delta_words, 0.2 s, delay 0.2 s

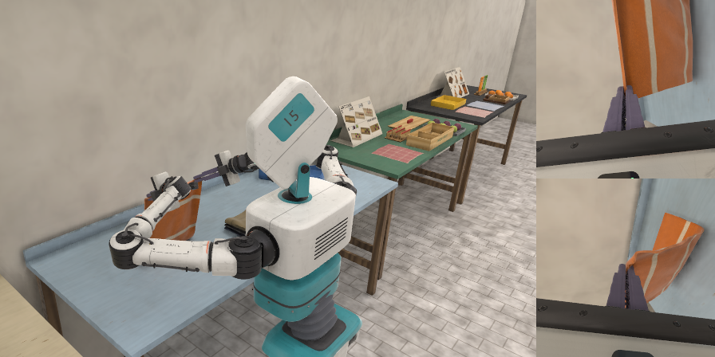R -258 750 1663, -86 45 25, 36 88 -32, 3. L -404 750 1493, -54 48 70, 37 87 -32, 3. Base. Camera 1880, 1 41 91, 100 -3 0

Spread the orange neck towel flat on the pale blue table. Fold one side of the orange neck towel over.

R right 34 down 46 near 29 tipnear 3 tipright 3 close 3 L right 34 down 46 near 30 tipnear 3 tipright 3 close 3 B500500500
